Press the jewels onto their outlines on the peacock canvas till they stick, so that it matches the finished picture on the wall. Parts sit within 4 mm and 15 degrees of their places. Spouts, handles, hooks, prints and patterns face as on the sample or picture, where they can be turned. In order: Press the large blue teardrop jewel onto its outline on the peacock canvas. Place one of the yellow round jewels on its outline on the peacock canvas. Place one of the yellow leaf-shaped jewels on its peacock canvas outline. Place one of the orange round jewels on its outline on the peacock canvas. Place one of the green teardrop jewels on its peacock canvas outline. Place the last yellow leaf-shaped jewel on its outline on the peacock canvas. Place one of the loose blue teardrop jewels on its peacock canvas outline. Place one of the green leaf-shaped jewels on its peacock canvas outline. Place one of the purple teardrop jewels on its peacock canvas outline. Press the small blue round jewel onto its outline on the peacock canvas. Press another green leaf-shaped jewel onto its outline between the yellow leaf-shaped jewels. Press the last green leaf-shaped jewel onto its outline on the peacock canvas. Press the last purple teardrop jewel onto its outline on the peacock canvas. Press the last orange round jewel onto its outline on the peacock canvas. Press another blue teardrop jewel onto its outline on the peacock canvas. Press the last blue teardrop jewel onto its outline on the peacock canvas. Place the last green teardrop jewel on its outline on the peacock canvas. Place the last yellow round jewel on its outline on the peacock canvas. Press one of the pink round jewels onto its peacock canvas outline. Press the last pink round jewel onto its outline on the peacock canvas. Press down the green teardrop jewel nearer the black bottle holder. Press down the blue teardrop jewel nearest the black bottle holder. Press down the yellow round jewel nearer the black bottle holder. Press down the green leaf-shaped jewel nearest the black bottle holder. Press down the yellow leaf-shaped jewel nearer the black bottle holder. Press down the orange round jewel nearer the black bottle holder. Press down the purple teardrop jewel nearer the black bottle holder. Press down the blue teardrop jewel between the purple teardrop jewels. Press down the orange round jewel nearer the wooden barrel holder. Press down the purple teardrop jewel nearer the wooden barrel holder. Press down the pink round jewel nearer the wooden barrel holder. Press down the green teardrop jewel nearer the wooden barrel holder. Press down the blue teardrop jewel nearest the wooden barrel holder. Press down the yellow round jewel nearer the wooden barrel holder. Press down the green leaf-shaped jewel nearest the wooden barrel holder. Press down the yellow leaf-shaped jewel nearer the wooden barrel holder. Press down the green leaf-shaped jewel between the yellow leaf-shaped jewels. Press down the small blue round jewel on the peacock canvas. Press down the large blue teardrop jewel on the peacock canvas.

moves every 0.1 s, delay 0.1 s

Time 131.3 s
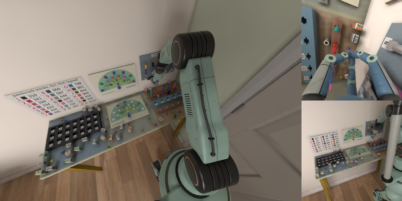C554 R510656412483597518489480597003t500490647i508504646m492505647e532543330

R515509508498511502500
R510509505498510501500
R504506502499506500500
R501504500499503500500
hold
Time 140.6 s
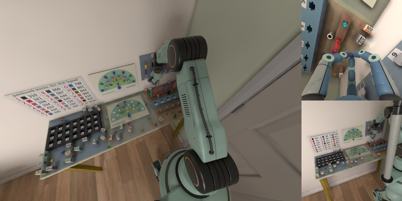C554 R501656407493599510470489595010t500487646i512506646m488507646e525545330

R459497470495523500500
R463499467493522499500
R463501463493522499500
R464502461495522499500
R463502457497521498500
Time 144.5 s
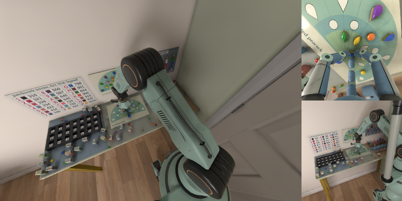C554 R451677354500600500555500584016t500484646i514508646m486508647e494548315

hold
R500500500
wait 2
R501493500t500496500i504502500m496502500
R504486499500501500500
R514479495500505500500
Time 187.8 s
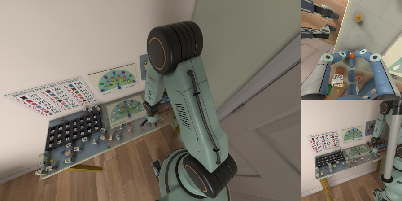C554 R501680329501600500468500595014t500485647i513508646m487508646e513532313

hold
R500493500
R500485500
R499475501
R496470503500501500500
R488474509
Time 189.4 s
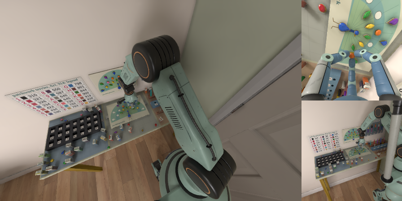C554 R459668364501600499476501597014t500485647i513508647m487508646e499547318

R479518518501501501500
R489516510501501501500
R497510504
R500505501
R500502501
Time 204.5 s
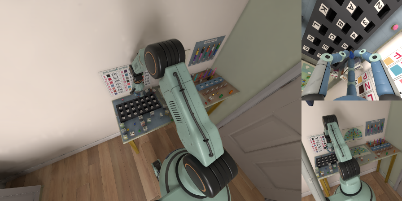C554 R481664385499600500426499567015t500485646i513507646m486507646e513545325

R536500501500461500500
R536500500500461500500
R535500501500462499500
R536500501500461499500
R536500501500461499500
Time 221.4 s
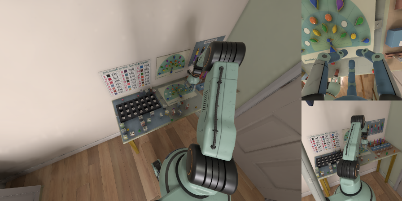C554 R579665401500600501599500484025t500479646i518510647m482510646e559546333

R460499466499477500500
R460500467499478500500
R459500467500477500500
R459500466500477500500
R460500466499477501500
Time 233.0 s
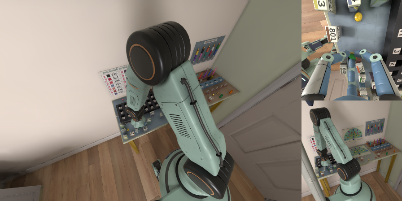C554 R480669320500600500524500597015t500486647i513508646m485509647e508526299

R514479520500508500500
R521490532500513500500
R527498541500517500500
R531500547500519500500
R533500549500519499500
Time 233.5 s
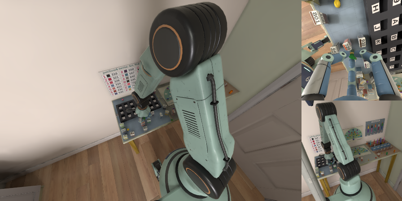C554 R492663339499600499548501588015t500486647i513508646m485509647e518524304

R533500550500520499500
R533500550501520500500
R533500549501520499500
R534500550501520499500
R532500549501519500500
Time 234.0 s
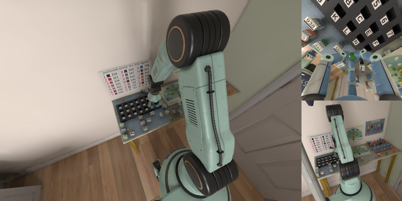C554 R508663364500600499575501566015t500486647i513508646m485509647e527530316

R532500549501520500500
R533501549501520499500
R533502549500519499500
R531508547500518500500
R527515542501517500500
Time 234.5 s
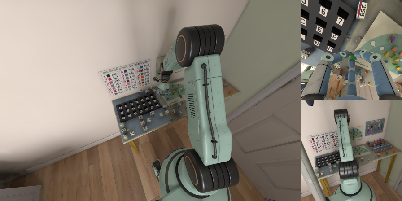C554 R526664391499600499594501534015t500486647i513508646m485509647e535542330

R519522529501512499500
R511526517501507499500
R505522508
R501514503
R500507500
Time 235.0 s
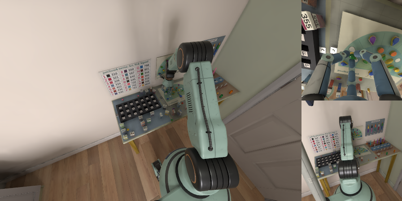C554 R534675403500600499598500518015t500486647i513508646m485509647e538554338

R499503499
hold
R500500500
hold
hold
R498501501500502500500
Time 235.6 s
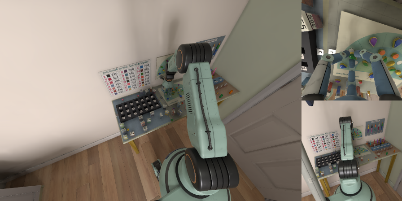C554 R534677403500600500598500518015t500486647i513508646m485509647e538554339

R497503502500504500500
R497506502
R499508501
R500507500
R500505500
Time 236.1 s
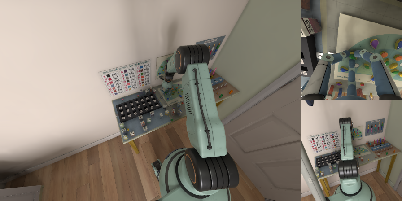C554 R533680404500600500599500515015t500486647i513508646m485509647e537557340

hold
R500501500
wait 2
R500501500
R500502500
hold
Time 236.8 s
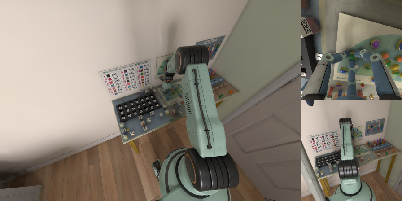C554 R533680404500600500599500515015t500486647i513508646m486509647e537557340

hold
Rt500501499i499500500m501499499
R500501500t500499500i499500500m501500500
R500500500t500498500i502501500m498501500
R500499500t500497500i503502500m497502500
R500495500
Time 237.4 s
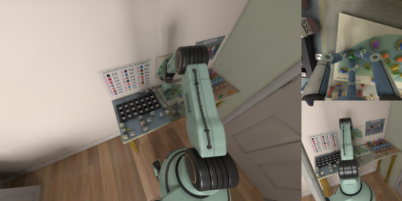C554 R533680404500600500599500515017t500484646i514508646m485509646e537557340

R500490500t500497500i501501500m499500500
R500492500
R500496500
Ri501500500
hold
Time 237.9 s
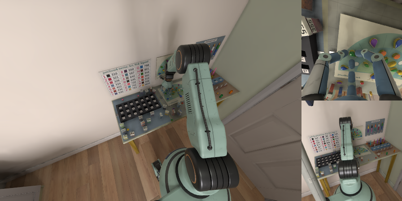C554 R533677404500600500599500515022t500481646i516510646m483510646e537555339

hold
R500493499t500498500i502501500m498501500
R498485497
R491476489500501500500t500498500
R482473479500503500500
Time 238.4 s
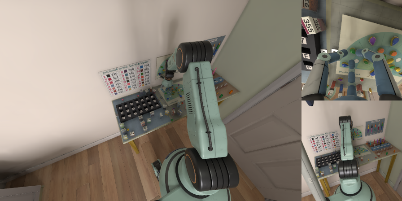C554 R531671402500600500599500514026t500479646i518510646m482510646e537550336

R471478467500504500500
R462488458500505500500
R457495452499505501500
R457499451499505501500
R457500451499506500500
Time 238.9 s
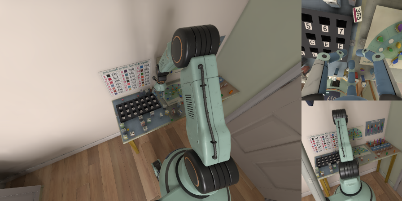C554 R511664379499600501600501505026t500479646i518511646m481511646e527535322

R458500452499506500500
R457500452500505501500
R458500453500505501500
R458500452499506501500
R458501452499506501500
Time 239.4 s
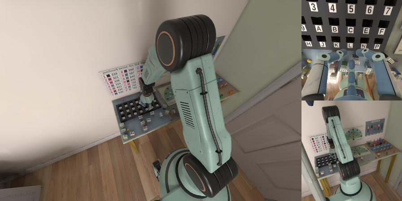C554 R488664351499600501600501494026t500479646i518511646m481511646e516529309

R457501453499505501500
R457500453499505501500
R459501454499506501500
R462502457500505500500
R469503465500504500500
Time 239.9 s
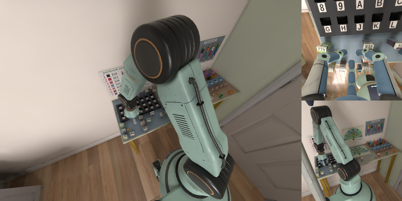C554 R464665323499600502599501484026t500479646i518511646m481511646e504527298

R475504473499503501500
R484504482499502501500
R492504490
R496503496
hold
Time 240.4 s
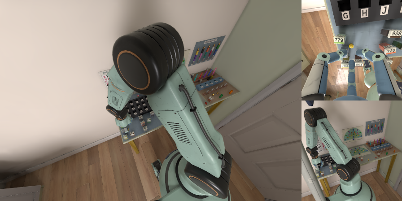C554 R458667316498600501598502481026t500479646i518511646m481511646e499529295

hold
R500500500
R500500500500501500500
hold
hold
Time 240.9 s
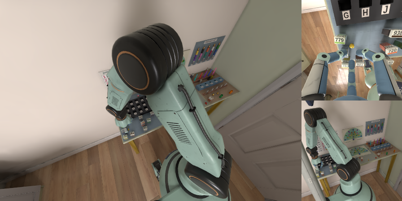C554 R457667316498600501598502480026t500479646i518511646m481511646e499529295

R499504500500497500500m501500500
R498509500500493499500t500503499i496498499m504498499
R497518500499491499500t500500501i501500500m500501500
R497526501499491499500t500503499i497498499m503498499
R498527501500494499500t500499500i501501500m499500500
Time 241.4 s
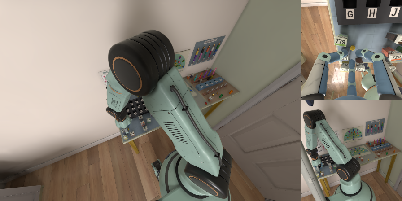C554 R456674316500600500600500492024t500480647i517510646m483510646e494534298

R499524500t500503499i496498499m504498499
R500516499m503498499
R500509500
R500505500t500499501i502501501m498501501
R500503500t500498501i503502502m497502502
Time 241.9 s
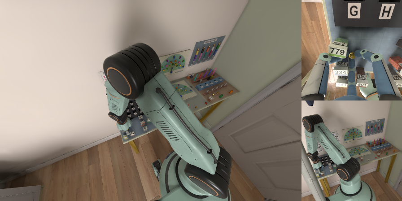C554 R456682316500600500600500494018t500483646i515509646m485509646e490540300

Ri503502502m497502502
Ri503502502m497502502
Rt500497502m496502502
Ri504502502
Rt500503501i498499501m502499501
R501502500t500504501i497498501m503498501
R501501500t500501499i498499499m502499499
R501502500t500504498i495497498m505497498
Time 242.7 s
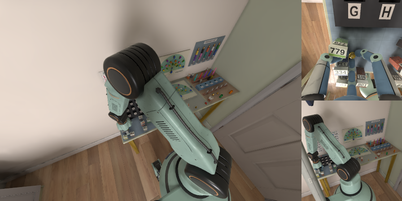C554 R456682316500600500600500494017t500484647i515508647m485508647e490539300

R500503500
hold
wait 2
R500503500
hold
hold
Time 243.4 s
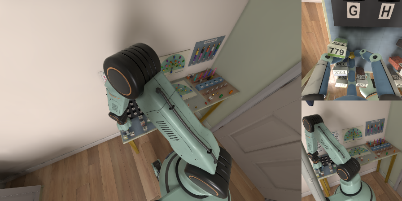C554 R456682316500600500600500494015t500485646i514507646m486507646e490540300

R500502500
R500501500
R500500500
R500499500
R500497500
R500496500
hold
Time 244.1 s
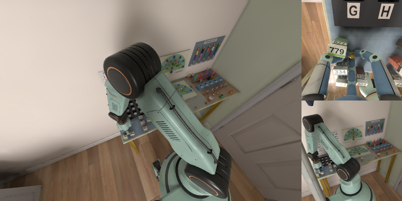C554 R456681316500600500600500494014t500485646i514507647m487507647e491539300

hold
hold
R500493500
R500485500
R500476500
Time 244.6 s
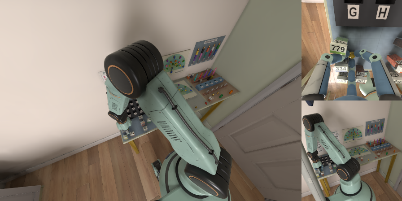C554 R456678316500600500600500494014t500485646i514507647m487507647e492536299

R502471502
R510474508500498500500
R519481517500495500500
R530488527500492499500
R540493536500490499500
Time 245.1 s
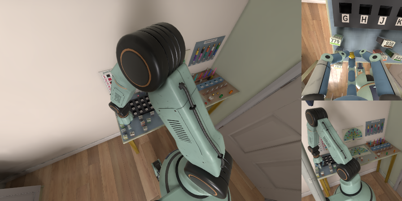C554 R465666324500600500600500501013t500486646i513507646m487507646e503528298

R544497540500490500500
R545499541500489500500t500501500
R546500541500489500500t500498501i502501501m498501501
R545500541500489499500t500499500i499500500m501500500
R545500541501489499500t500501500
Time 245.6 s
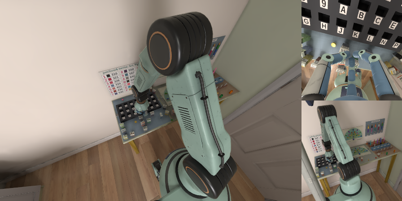C554 R489665347500600499598500521010t500486646i511506646m489506646e516528308

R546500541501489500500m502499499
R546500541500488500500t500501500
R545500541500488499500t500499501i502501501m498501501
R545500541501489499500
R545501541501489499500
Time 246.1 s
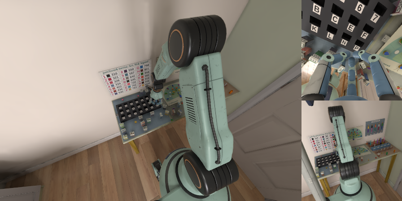C554 R514665370500600499591501542009t500487646i511506646m489506646e528532319

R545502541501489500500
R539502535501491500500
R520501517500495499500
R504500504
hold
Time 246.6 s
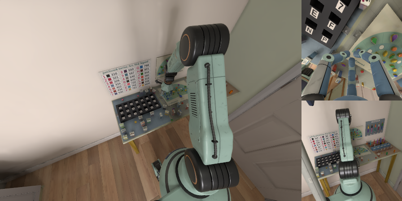C554 R529665384500600499585501553010t500487647i512507646m489507646e535537326

hold
hold
R495498496t500492500i507504500m493504500
R488495490500501500500
R477495480500503500500
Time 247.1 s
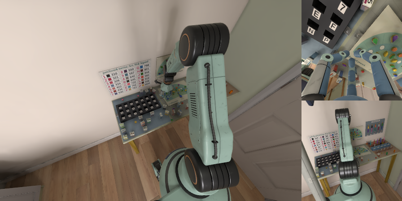C554 R525664381500600500585500552023t500480647i517510646m483510646e534536324

R466496471500505500500
R458497464500506500500
R452498460500506500500
R450499458500506500500
R451500458499506501500
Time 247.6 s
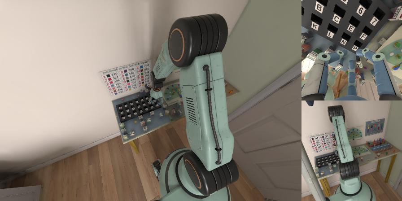C554 R504663362501600500590499543026t500479647i518511646m482511646e523529314

R451501459499506501500
R452502460500506500500
R453504460500506500500
R457506464500505501500
R464510470499505501500
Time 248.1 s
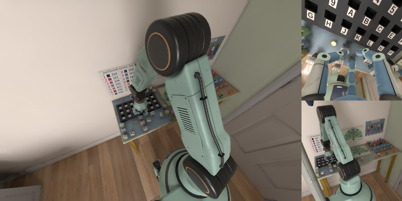C554 R476665337501600501595499532026t500479647i518511646m482511646e510528304

R474512478499504501500
R485512487
R493510494
R498506498
R500503500
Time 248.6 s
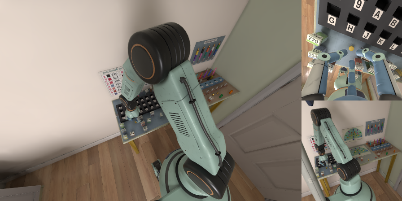C554 R470670332500600500595500530026t500479647i518511646m482511646e504531304

hold
hold
hold
R500506500500502500500t500502499i498499499m502499499
R500513499500504500500t500503499i496498499m504498499
R501521499500503500500t500502500i498499500m501499500
